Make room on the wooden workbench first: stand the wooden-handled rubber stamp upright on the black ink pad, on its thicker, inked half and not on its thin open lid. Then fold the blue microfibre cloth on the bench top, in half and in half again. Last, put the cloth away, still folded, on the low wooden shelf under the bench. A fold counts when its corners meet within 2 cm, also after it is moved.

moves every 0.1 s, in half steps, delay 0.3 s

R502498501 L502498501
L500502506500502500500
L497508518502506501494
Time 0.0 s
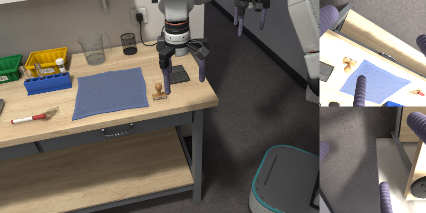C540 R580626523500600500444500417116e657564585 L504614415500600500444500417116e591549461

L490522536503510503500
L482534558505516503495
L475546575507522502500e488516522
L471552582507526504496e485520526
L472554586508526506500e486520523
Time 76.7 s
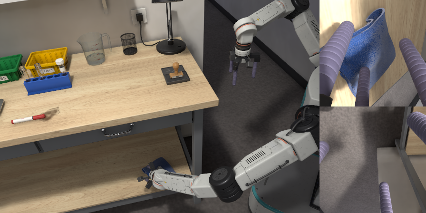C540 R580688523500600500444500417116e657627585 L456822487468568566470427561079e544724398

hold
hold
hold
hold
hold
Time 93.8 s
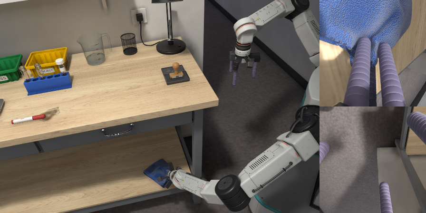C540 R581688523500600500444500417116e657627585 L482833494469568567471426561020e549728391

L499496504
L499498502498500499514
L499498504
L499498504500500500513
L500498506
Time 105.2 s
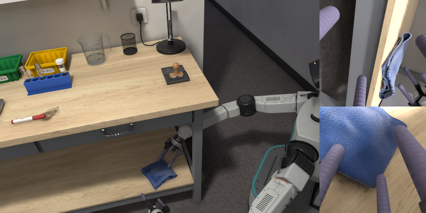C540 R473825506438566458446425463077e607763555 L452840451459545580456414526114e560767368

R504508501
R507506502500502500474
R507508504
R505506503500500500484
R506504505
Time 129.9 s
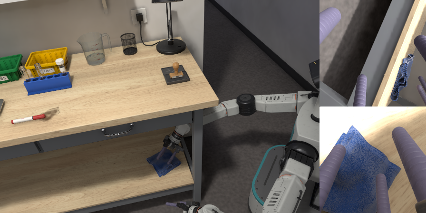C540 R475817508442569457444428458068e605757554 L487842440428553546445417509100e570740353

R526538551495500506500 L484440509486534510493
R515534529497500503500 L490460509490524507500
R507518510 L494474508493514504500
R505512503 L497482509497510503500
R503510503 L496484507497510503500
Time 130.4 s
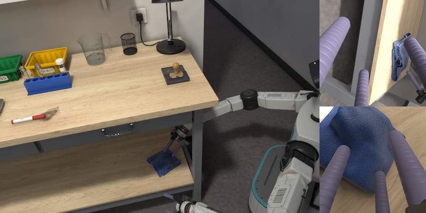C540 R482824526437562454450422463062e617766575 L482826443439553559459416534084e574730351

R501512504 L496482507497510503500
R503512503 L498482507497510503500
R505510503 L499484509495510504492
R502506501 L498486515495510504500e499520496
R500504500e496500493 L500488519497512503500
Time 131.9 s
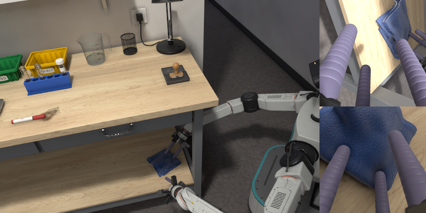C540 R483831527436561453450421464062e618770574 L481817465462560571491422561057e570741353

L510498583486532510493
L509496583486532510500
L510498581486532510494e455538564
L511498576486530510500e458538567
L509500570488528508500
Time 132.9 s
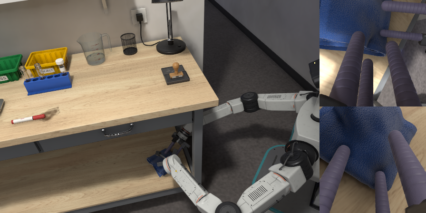C540 R483831527436561454450421464062e618770574 L486817506492573568542440568035e547759381

L500496500
hold
L500504508
L500512519
L499522530
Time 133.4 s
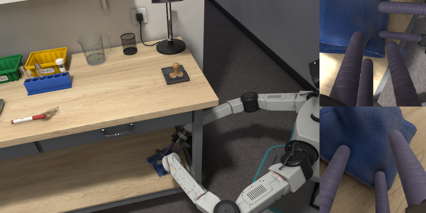C540 R483831527436561454450421464062e618770574 L486817507493573568543441568035e546760383

L498526536
L499530532
L498532521
L497530509
L496526501
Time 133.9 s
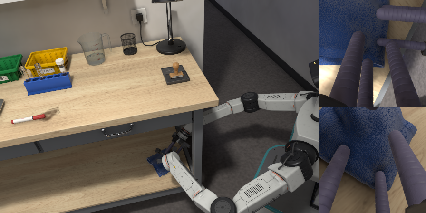C540 R483831527436561454450421464062e618770574 L486823514493573568543441568035e544762389

L489514491e503516503
L481502485
L476498482
L475494480
L478494482
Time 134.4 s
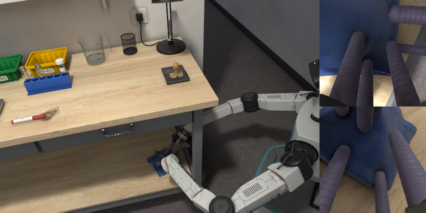C540 R483831527436561454450421464062e618770574 L483830515493573568543441568035e544766392

L476492482
L476492482
L476494482500500500503
L478488484
L480482483500500500513
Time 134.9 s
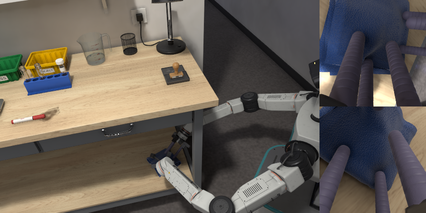C540 R483831527436561454450421464062e618770574 L476829510493573568543441568035e544766392

L481470479
L482464476500500500515
L477474465e504498493
L473496454500500500506e506506492
L476506455
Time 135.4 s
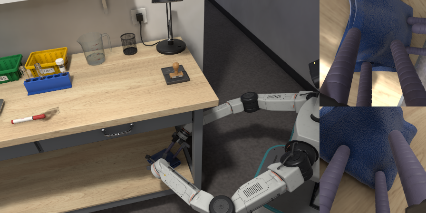C540 R483831527436561454450421464062e618770574 L470824504493573568543441568054e543764392

L482502468
L488500483
hold
hold
hold
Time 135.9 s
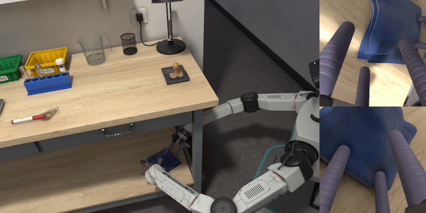C540 R483831527436561454450421464062e618770574 L464823494493573568543440568070e544763389

hold
L500502508
L496510516
L494518523
L493520525
L497520518
L500518506
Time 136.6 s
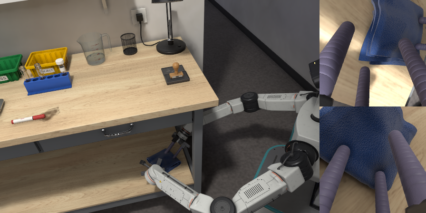C540 R483831527436561454450421464062e618770574 L463825496493573568543441568070e544764391

L500516500
L501512502
hold
L502500499
hold
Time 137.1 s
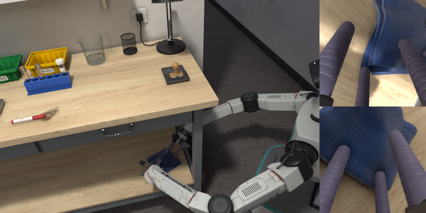C540 R483831527436561454450421464062e618770574 L462831499493573568543441568070e543767395

hold
L504498499
L508498498
L512498498
L514498498
L514498498
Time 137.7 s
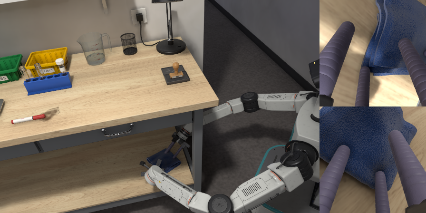C540 R483831527436561454450421464062e618770574 L463831499493573568543441568069e543767395

L513498496
L514498498
L514498498
L512498498e506508494
L510498497
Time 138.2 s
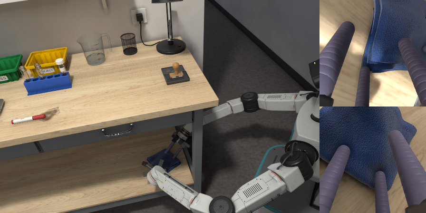C540 R483831527436561454450421464062e618770574 L466832498493573568543441568069e544766392

hold
hold
hold
hold
L500502500492488502495
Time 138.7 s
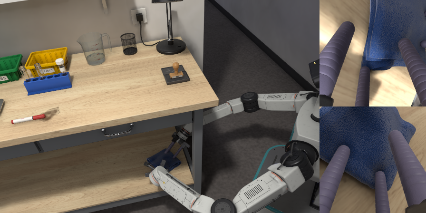C540 R483831527436561454450421464062e618770574 L469832498493573568543441568069e545767390

L499504498484478503490
L500506494482474503500
L498504492482474503494
L500504492482474503500
L500504494482474503495
L502504493482474501500
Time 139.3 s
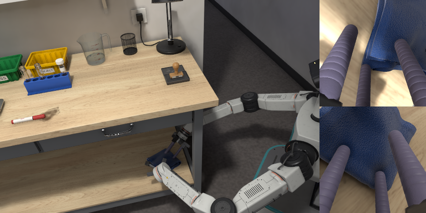C540 R483831527436561454450421464062e618770574 L468833497483579560534448578059e544763388

L502502493482474501494e491498519
L502502493482474503500
L502504493482476501500
L501504496475484495500
L501506498471494488496
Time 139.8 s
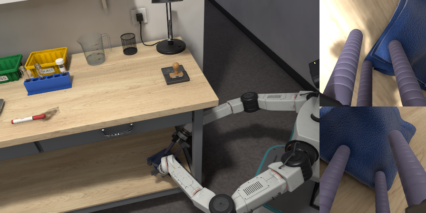C540 R483831527436561454450421464062e618770574 L468834495469587540514463592042e543760391

L504508499471500486500
L502504499473500485500
L502502499483500491500e489506545
hold
hold
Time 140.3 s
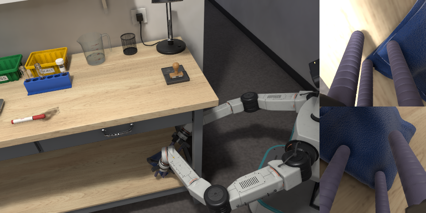C540 R483831527436561454450421464062e618770574 L468836494471595516501484599038e538758402

hold
L502498499503500503500
L502498501507502504495
L502498501507510504500
L507498502507518504490
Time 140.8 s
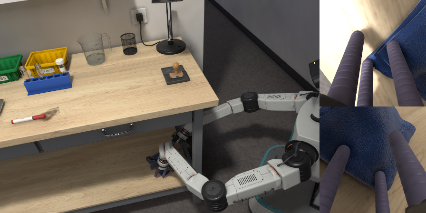C540 R483831527436561454450421464062e618770574 L468837494475597508501492600038e537759407

L509500501507522502490
L507498502507524502497
L506498500507524504500
L506498500507520504500
L504498501504512501500
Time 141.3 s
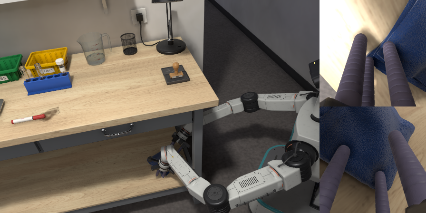C540 R483831527436561454450421464062e618770574 L470837494474595518513485598028e538759401

hold
hold
L501496502513500502503
L501494502525500507505
L499492498530500508500e525516451
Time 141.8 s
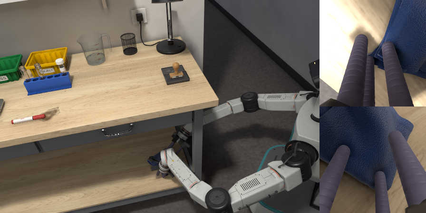C540 R483831527436561454450421464062e618770574 L471836495475593526527481594025e540759397

L500494500530500508508
L496492501521494506500
L494496502509488503508
L492494502507486502500
L494496500504486501507
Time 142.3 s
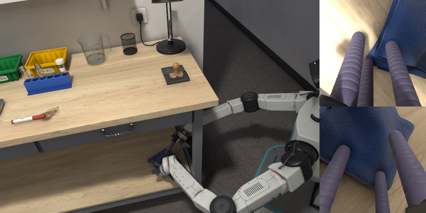C540 R483831527436561454451421464062e618770574 L470835495471585544528464589038e544761388

L492494500505484503500
L494498502505486503500
L498496501502492501500
L500498500
hold
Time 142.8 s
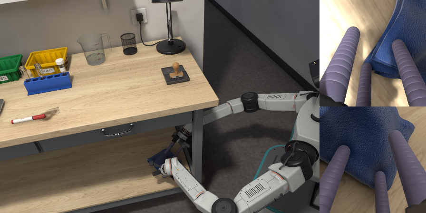C540 R483831527436561454450421464062e618770574 L468833495463581545518458589052e545761386

hold
R502488499
R502474499500500500497
R502456493
R505446482498498499482
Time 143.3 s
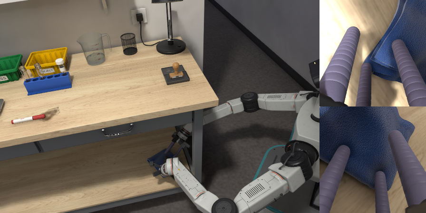C540 R483831527436561454450421464062e618770574 L468833495462581545515457589053e545761386

R508458458493498498500
R511480434491496497484
R512496417489496497500
R512500417487496498485
R515502418487496498500
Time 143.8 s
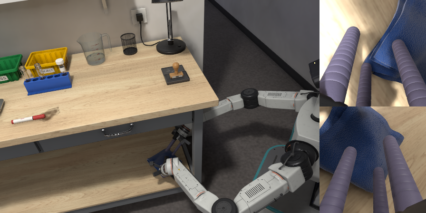C540 R484821522437561452450421465044e618765577 L468833495462581545515457589053e545761386

R513500427489496499496
R508500445494496500500
R506500465496498499500
R504498484
R503498495
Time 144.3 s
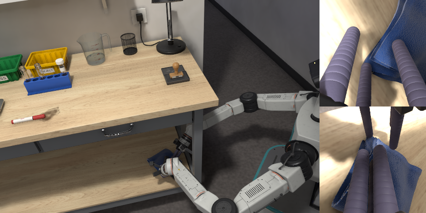C540 R487822501441557443449419472009e616768571 L468833495462581545515457589053e545761386

hold
hold
hold
R499506498
R495518497
R493530496
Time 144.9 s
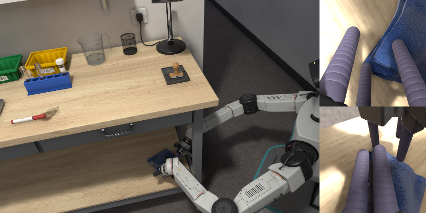C540 R488822496441556441449418473009e615769569 L468833495462581545515457589053e545761386

R490534495
R489532493
R490526495
R493520496
R493512498
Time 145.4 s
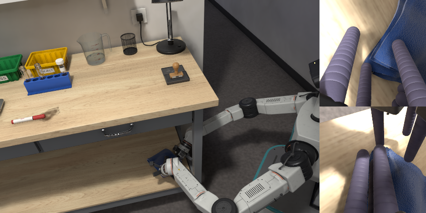C540 R486829495442556441449418473009e614773564 L468833495462581545515457589052e545761386

R495508497
R496508499
R496508499
R497506497
R499502498
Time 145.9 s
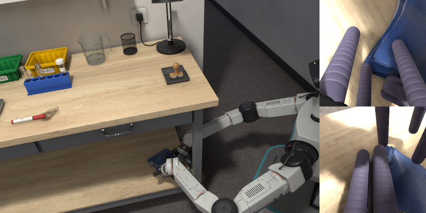C540 R483834494441556441449418473009e613776558 L468833495462581545515457589053e545761386

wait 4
R502500499
hold
R502500499
hold
R499500498
R497500497
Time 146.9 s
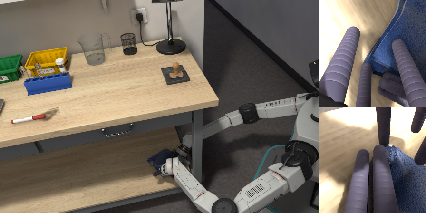C540 R482836493441556441449418473009e612777555 L468833495462581545515457589053e545761386

R496500495
R496500493
hold
R499500496
hold
hold
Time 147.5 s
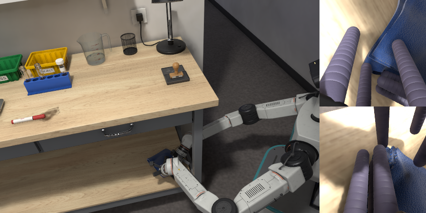C540 R481836493441556441449418473009e612777553 L468833495462581545515457589053e545761386

hold
R503494497
R508488498
R513474502
R517462507500500500505
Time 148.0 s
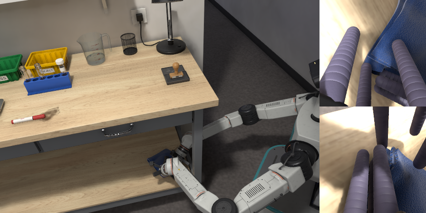C540 R481836492441556441449418473009e611777553 L468833495462581545515457589053e545761386

R520456511
R522456512500500500520
R524456518
R525458520498498501506
R520468517
